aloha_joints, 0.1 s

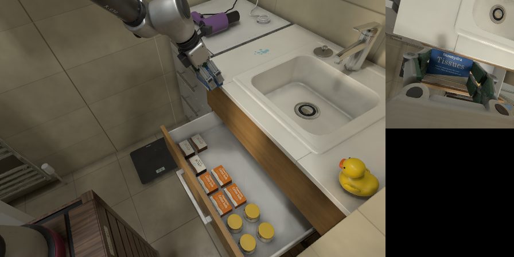R joints 56 37 99 -27 28 -124, 548 -705 450, 0 -37 -93, -100 0 0, 85. Camera 9 -417 916, 60 -22 -77, -46 -88 -11
[0.974, 0.648, 1.724, -0.466, 0.492, -2.165, 0.76]

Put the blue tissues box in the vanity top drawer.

[0.972, 0.626, 1.883, -0.604, 0.374, -2.008, 0.67]
